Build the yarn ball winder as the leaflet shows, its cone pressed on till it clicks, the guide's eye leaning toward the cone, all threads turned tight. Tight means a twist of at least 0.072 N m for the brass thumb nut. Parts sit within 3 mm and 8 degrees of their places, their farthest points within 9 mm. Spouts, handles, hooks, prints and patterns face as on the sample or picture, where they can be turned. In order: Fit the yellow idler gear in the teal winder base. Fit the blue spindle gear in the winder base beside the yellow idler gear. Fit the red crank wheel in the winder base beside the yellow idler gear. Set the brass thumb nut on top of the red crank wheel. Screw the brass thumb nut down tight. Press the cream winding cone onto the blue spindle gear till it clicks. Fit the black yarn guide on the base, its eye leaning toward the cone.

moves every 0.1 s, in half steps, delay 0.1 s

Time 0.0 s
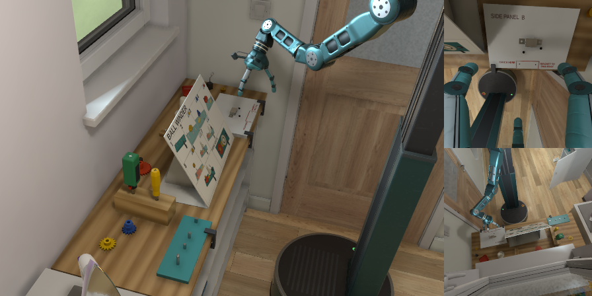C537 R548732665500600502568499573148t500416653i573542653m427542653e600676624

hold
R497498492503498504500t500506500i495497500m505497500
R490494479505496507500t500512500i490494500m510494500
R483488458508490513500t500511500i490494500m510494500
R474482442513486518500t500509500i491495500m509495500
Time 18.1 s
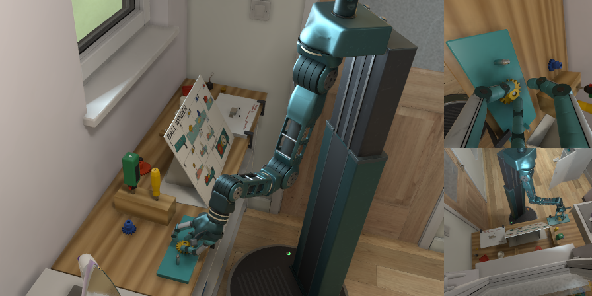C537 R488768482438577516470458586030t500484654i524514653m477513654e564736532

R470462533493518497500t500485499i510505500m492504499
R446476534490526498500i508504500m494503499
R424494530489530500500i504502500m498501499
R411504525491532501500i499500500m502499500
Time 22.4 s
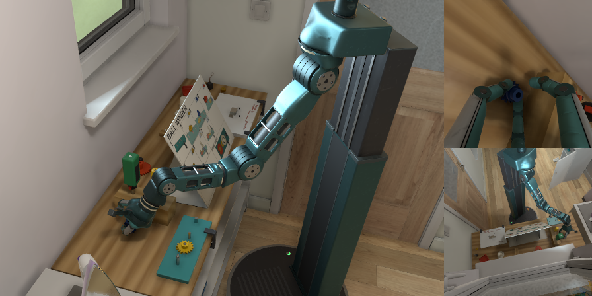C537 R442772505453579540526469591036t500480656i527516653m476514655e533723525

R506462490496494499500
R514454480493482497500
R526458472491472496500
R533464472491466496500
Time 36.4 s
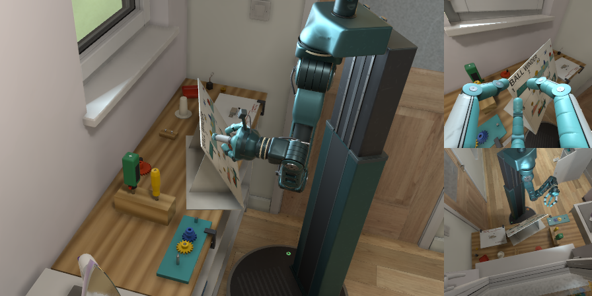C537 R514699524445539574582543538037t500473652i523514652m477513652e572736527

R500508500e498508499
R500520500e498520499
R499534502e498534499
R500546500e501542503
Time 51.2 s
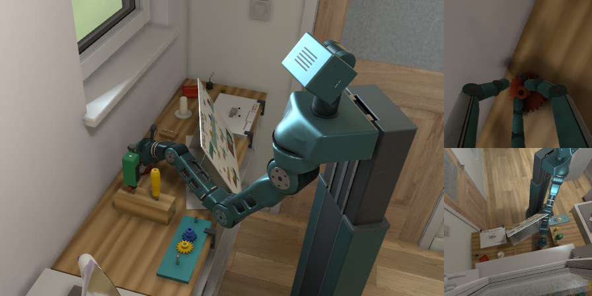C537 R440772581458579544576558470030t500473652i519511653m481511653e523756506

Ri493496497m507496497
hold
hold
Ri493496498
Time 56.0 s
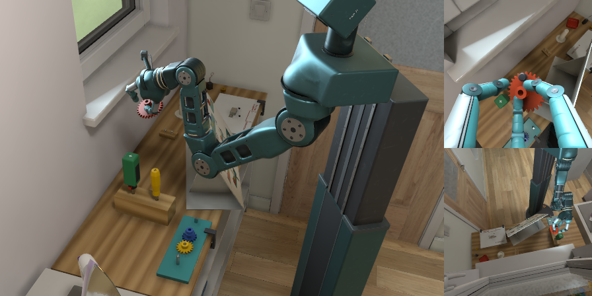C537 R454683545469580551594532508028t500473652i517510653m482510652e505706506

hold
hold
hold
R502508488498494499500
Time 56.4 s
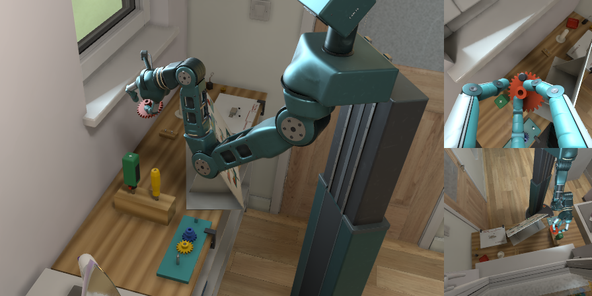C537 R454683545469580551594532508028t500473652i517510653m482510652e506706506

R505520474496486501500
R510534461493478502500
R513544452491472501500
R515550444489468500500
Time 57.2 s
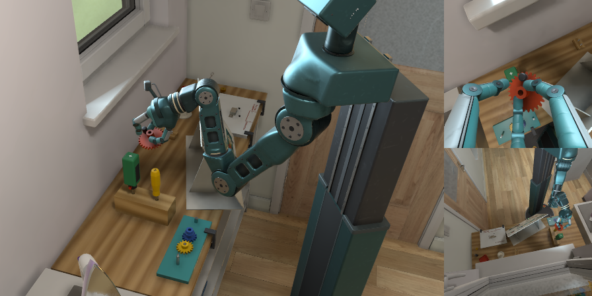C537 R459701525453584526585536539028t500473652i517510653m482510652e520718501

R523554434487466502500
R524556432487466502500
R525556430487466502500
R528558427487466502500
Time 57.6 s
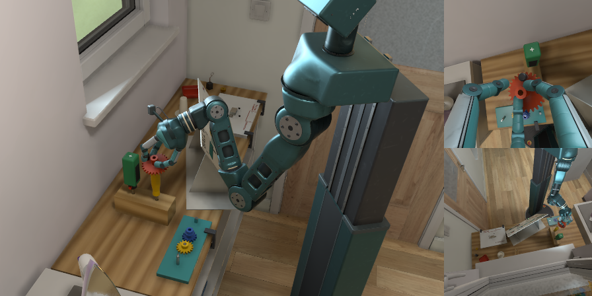C537 R464713510447585506572541555028t500473652i517510653m482510652e533726494

R530562428487466502500
R530564428489466500500
R532564427489466500500
R534564427489468500500
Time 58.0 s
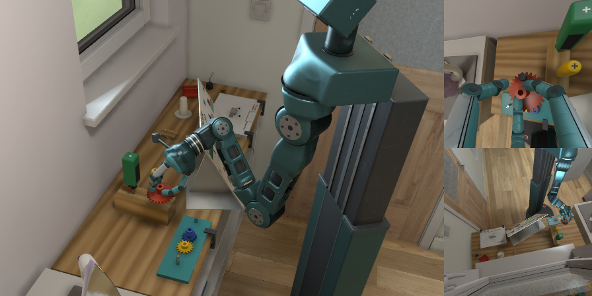C537 R470726493448584485556547568028t500473652i517510653m482510652e546730484

R536564428489468500500
R537564430491468501500
R538564433491472501500
R538564439491476501500
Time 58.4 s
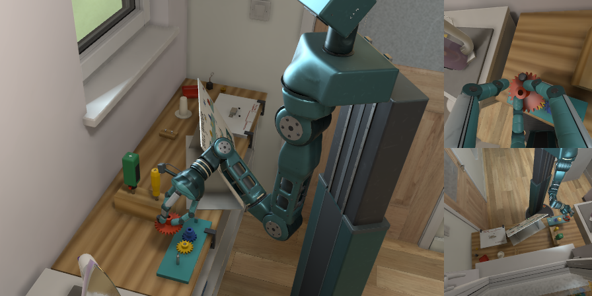C537 R478740477452582467539553575028t500473652i517510653m482510652e557732474

R535560449491480501500
R525550466494486500500
R512538483
R504520495500498500500
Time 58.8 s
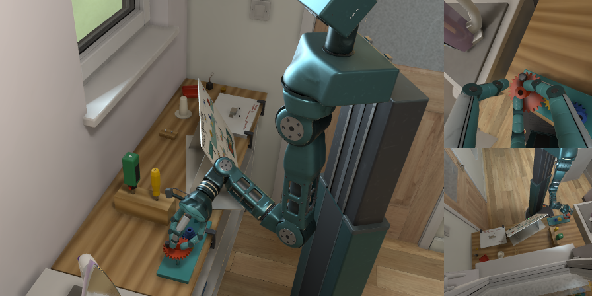C537 R485752467457579457529557577028t500473652i517510653m482510652e566731467

R500506500
hold
hold
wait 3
R499506504496502499500
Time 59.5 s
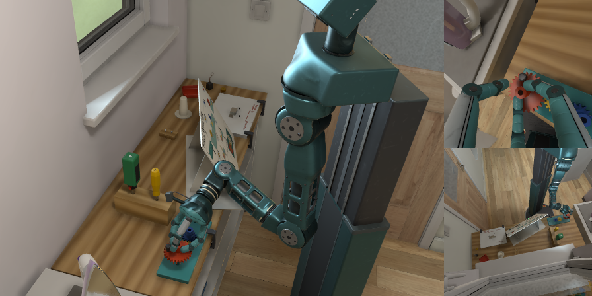C537 R485754467457579457528557577028t500473652i517510653m482510652e567731467

R498512506492504497500
R501516504
R502518501
R500520500
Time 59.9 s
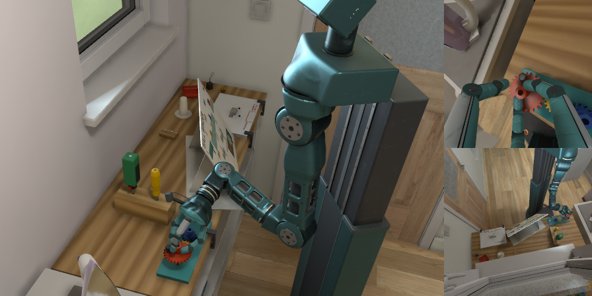C537 R485756468457578455530559574028t500473652i517510653m482510652e566731467

R500522500
R500524500
R500526500
R500526500
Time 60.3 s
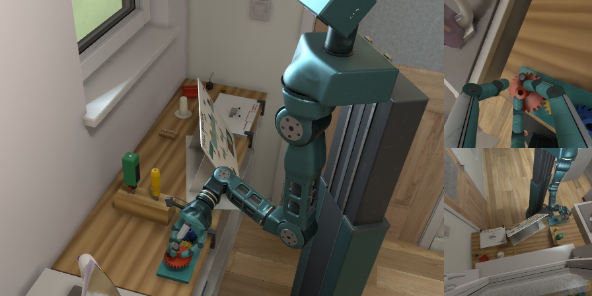C537 R485760468457578455530559575028t500473652i517510653m482510652e567731466

R500526500
R500524500
R500518500
R500510500
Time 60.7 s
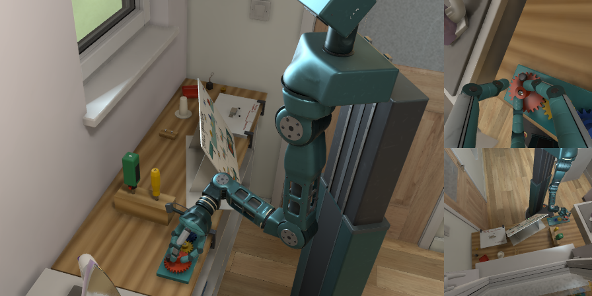C537 R485767468457578455530559574028t500473652i517510653m482510652e567731466

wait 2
Ri495497498m505497498
R500498500i498499499m502499499
Ri501500500m499500500
R500494500t500498500i501501500m499501500
R500480500t500497500i502501500m499501500
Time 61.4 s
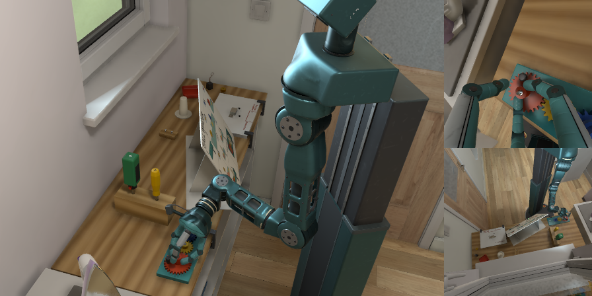C537 R485768468457578455530559575029t500473652i518510653m482511653e567731466

R502466501501500498500t500496500i502501500m498501500
R502464505503502492500t500495500i505503500m495503500
R500470513508504484500t500497500i508504499m494504499
R497480520512506477500t500499500
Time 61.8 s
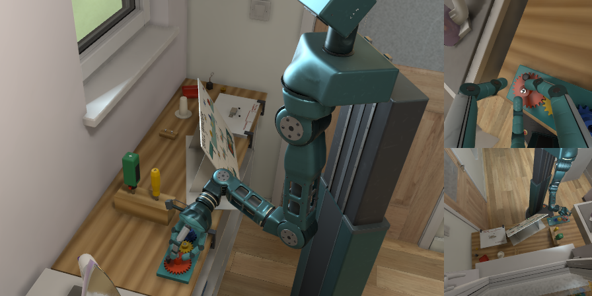C537 R485762468459580456532558575036t500469652i520512653m479512653e567731466

R495488526518508472500t500502500m497502500
R494494530521510471500
R494498530523512472500
R494504528524514474500
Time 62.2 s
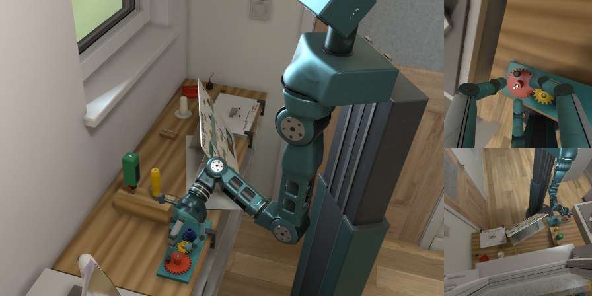C537 R485759474473591469546541579044t500469652i527515652m474515652e562732471

R494510523524516474500
R497516516524516474500i499500500
R499520508523514476500
R503524503519512481500
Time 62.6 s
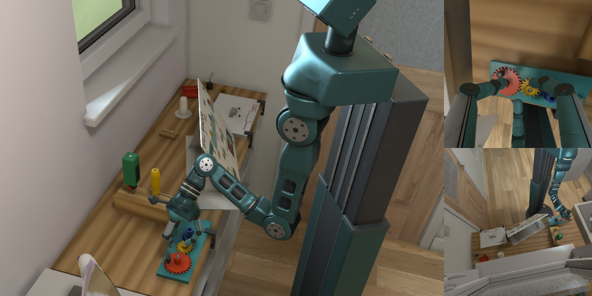C537 R484762479490599488561516578044t500470652i527515652m474515653e556732474

R504528499515508486500
R505532498509504493500
R503530499
R502518501
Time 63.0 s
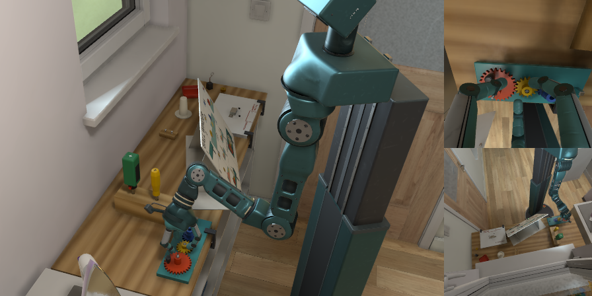C537 R485768480500600500567500575044t500469652i526515652m474515653e556732474

hold
hold
hold
R491500488
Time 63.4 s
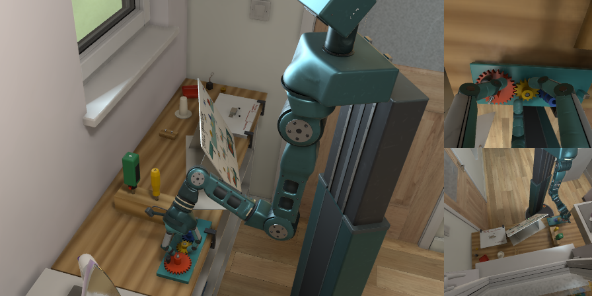C537 R485770480500600500567500575044t500469652i526515652m474515653e557732474

R485500478
R485500469
R492500463
R501500466
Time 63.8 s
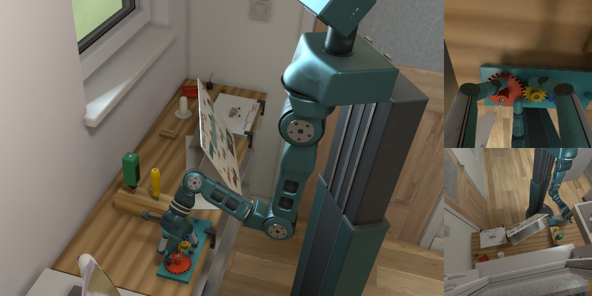C537 R483770475500600500567500575044t500470652i526515652m474515653e556732474

R508498471
R509498480
R508500488
Rt500499501
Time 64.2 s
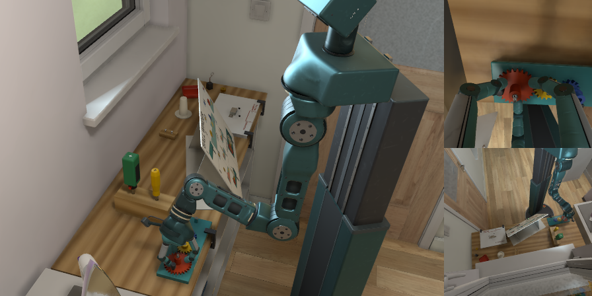C537 R484770470500600500567500575044t500470652i526515652m474515653e558732473

hold
R501500498
hold
hold
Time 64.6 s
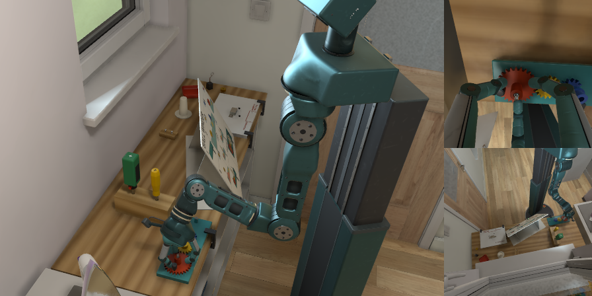C537 R485770469500600500567500575044t500469653i526515652m474515653e559732473

Rt500500499
hold
hold
hold
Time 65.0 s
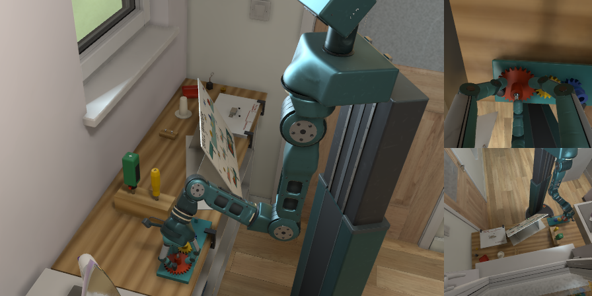C537 R485770469500600500567500575044t500469652i526515652m474515653e559732473

hold
R499480502
R495458507500502500500
R493440521499504504500
R492432535500508506500
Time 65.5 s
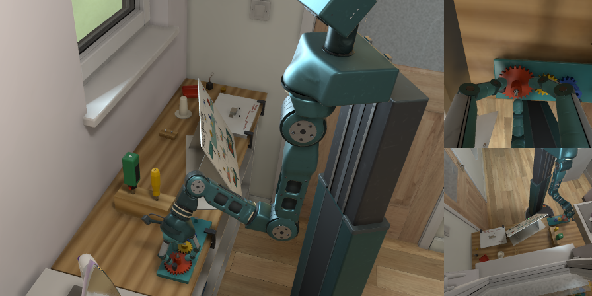C537 R484765470500600500567500574044t500469652i526515652m474515653e557732474

R489428555498514512500
R487428572497516516500
R487430580498516516500
R489430581500518519500
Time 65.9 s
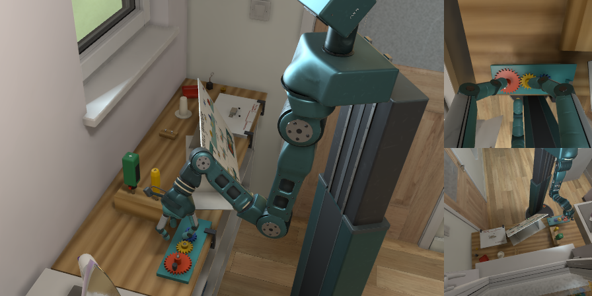C537 R482750481491600498573508568044t500469652i526515652m474515653e551732476

R491432580500518519500
R493430580502516520500
R494428578502516520500
R494426578499514521500
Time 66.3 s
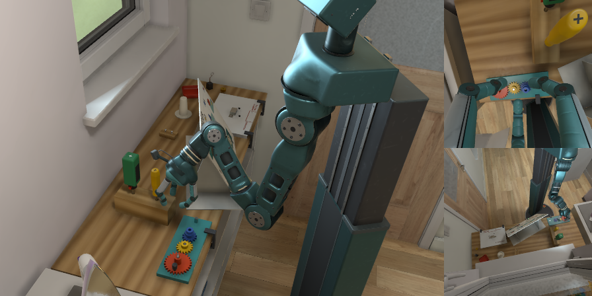C537 R479735498476597500579520558044t500469652i526515652m474515653e544730483

R499426576499514521500
R503424575500512519500
R508424573500512519500
R516424574502512520500
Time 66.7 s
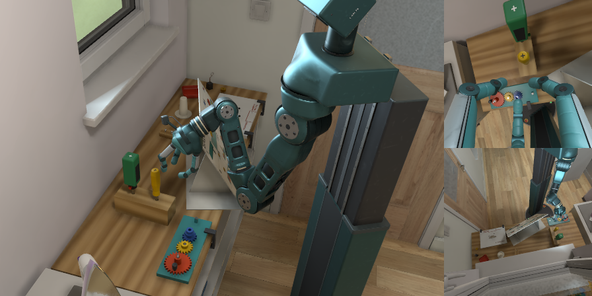C537 R478721513463593502581531550044t500469652i526515652m474515653e538727496

R528428571502510518500
R541434572503510516500
R558448571504512514500
R572468566502514511500
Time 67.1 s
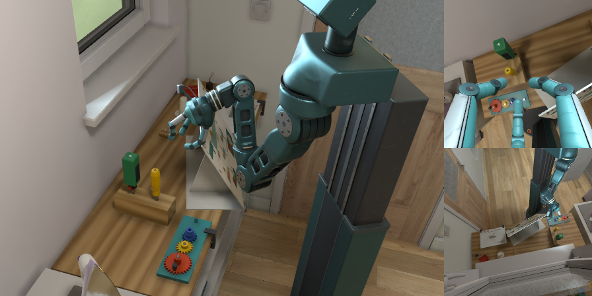C537 R484703531450586507579543544044t500469652i526515652m474515653e539721511

R583498555504516508500
R588524544504516506500
R587546529503518503500
R583562517502520501500
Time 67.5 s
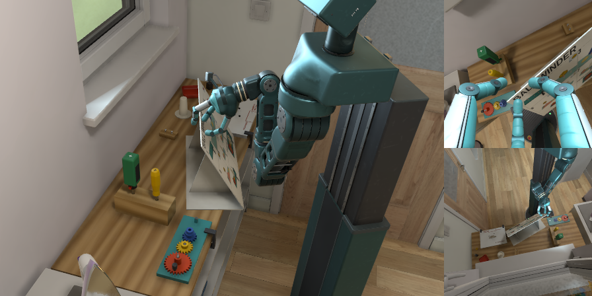C537 R501701544445582515580548536044t500469652i526515652m474515653e552722514

R577574504501520496500
R570580495502520494500
R562586488502522494500
R553590487501522496500
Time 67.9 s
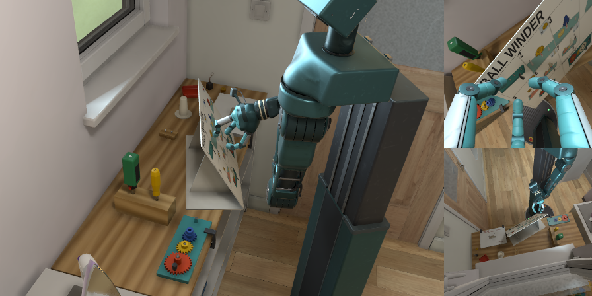C537 R518716546448582524585547524044t500469652i526515652m474515653e560729496

R543592492503522497500
R532586501506522496500
R519568507506518496500
R511546510503512497500
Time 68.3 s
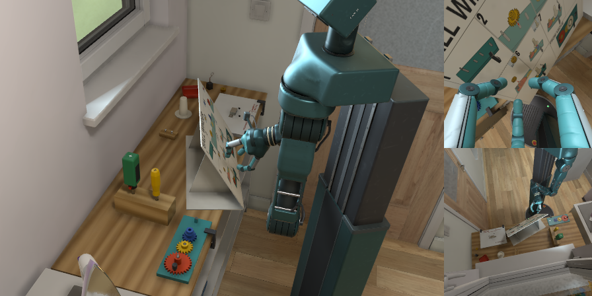C537 R528735544454582534589545511044t500469652i526515652m474515653e558732473

R506522508
hold
hold
hold
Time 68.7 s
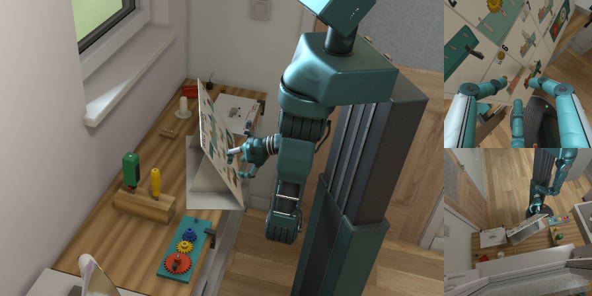C537 R530741546457582537590544507044t500469652i526515652m474515653e557732468

R498500499
hold
R494502500502500501500
R483506500
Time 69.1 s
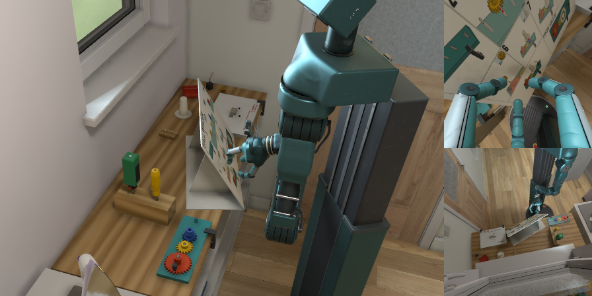C537 R529741546457582537590544507044t500469652i526515652m474515653e557732468

R473508499
R467508497
R465506498500504500500
R460504499500508500500
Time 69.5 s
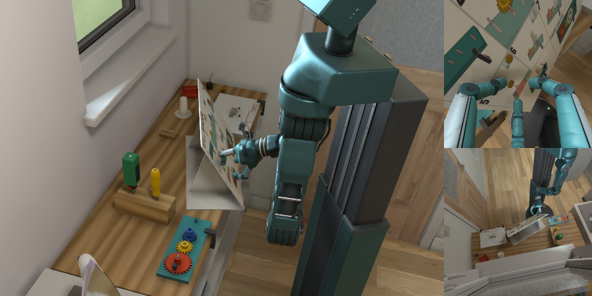C537 R524743546457582538590544507044t500469652i526515652m474515653e557732466

R456502499502510501500t500499501
R455500501502512501500
R455500501500514500500
R456500504500514500500t500499501
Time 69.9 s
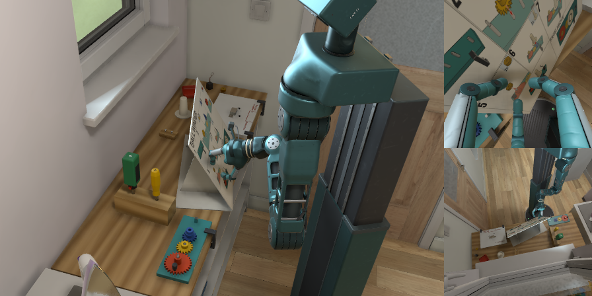C537 R514743546460582542590544500043t500470652i526515652m474515653e559731462

R456500504500512500500
R456500506499512502500
R458500506501514503500t500498501
R458500506502514501500
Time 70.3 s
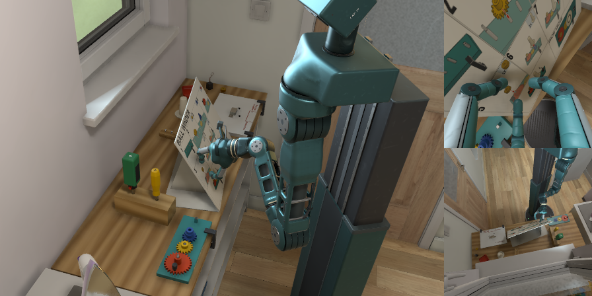C537 R505743547465582545589544491043t500470653i526515652m474515653e561731463

R461500508500512500500
R466500507500510500500
R482494504t500499500
R504484499500502500500
